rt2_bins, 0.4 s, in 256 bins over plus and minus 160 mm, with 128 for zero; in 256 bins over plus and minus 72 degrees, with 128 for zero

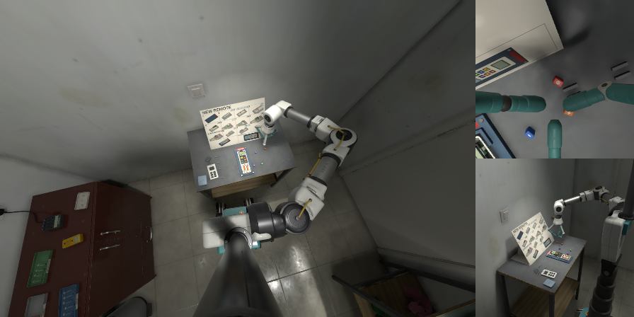R 548 -270 61, 0 0 -100, -75 -66 0, 20, tips 0 -17 167, 14 8 168, -14 8 168. Base. Camera 48 -17 1073, 36 -4 -93, -14 -99 0

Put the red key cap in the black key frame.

0 132 127 106 128 128 128 226 128 128 128 128 128 128 128 128 128 128 128 128
